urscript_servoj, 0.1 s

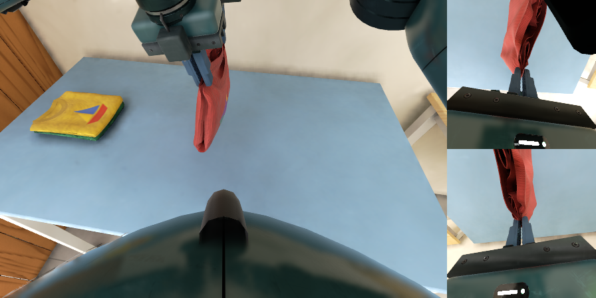R joints 112 -10 -109 37 -66 97 53, 572 10 1077, 6 -13 -99, 18 98 -11, 5. L joints 99 30 -75 109 -86 90 -108, 427 35 1074, 21 -23 -95, -17 -97 20, 6. Torso joints 365. Base. Head 0 52. Camera 104 0 1286, 62 0 -79, 0 -100 0
servoj([1.9593, -0.1722, -1.9111, 0.6381, -1.1584, 1.6932, 0.9250]) # right
rq_move(243) # right
servoj([1.7279, 0.5206, -1.3168, 1.9020, -1.5021, 1.5701, -1.8821]) # left
rq_move(241) # left
set_torso([0.365])
set_base([0.000, 0.000, 0.0000])
set_head([0.0006, 0.9071])

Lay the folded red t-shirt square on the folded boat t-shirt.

servoj([1.9611, -0.1711, -1.9112, 0.6427, -1.1587, 1.6934, 0.9273]) # right
rq_move(255) # right
servoj([1.7282, 0.5215, -1.3158, 1.9042, -1.5018, 1.5697, -1.8804]) # left
rq_move(243) # left
set_base([0.006, 0.032, 0.0000])
set_head([0.0028, 0.9071])
